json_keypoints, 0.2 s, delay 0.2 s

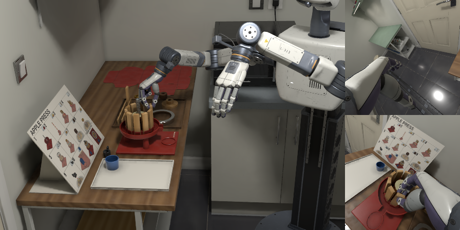R 381 -578 185, 18 18 -97, 73 -68 1, 6, tips 15 35 124, 24 56 125, 6 56 125, -10 43 56, -22 41 51. L 621 -71 417, 0 0 -100, -100 0 0, 96, tips 15 12 123, 21 -106 124, 4 -106 125, -13 -107 122, -28 -104 102. Base. Camera 1753 583 1059, -71 -54 -46, -59 81 -4
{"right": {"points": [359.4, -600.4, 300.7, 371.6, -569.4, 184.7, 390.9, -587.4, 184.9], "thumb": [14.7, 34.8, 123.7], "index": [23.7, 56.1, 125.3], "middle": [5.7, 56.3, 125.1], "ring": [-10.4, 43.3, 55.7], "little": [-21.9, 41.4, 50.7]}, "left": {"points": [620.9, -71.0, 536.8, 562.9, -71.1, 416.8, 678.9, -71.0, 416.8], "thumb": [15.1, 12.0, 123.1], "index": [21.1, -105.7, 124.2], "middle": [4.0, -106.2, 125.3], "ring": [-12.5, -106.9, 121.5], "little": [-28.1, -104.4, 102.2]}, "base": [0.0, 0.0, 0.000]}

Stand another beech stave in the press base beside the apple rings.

{"right": {"points": [359.5, -600.5, 290.3, 374.0, -571.6, 174.3, 388.6, -585.3, 174.4], "thumb": [15.7, 46.8, 119.7], "index": [22.7, 50.1, 123.3], "middle": [5.7, 50.3, 122.1], "ring": [-10.7, 43.6, 55.5], "little": [-21.4, 41.4, 50.7]}, "left": {"points": [621.0, -71.2, 536.8, 563.0, -71.2, 416.8, 679.0, -71.2, 416.7]}, "base": [0.1, 0.1, 0.000]}
